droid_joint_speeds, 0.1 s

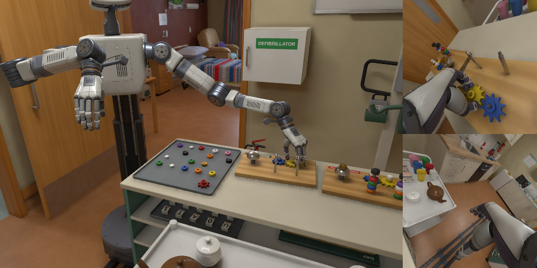R joints 88 13 -76 86 -128 90 -112, 625 21 329, 0 0 -100, 100 0 0, 96, tips 15 -12 123, 21 106 124, 4 106 125, -13 107 122, -28 104 102. L joints 16 51 20 48 49 -54 -19, 473 754 47, 0 -1 -100, -89 -46 0, 35, tips 15 -21 124, 23 -72 125, 6 -71 125, -10 -40 65, -22 -39 58. Torso joints 796. Base. Camera 1531 250 640, -92 10 -39, 11 99 -2

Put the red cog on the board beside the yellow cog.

[0.00, 0.00, 0.00, 0.00, 0.00, 0.00, 0.00, 0.00, 0.000, 0.000, 0.000, 0.000, 0.000, 0.000, 0.000, 0.000, 0.000, 0.000, 0.000, 0.000, 0.000, 0.000, 0.000, -0.03, 0.02, 0.01, 0.07, 0.00, -0.05, 0.04, 0.63, 0.000, 0.000, 0.000, 0.000, 0.000, 0.000, 0.000, 0.000, 0.000, 0.000, 0.000, 0.000, 0.000, 0.000, 0.000, 0.000, 0.000, 0.000, 0.00]
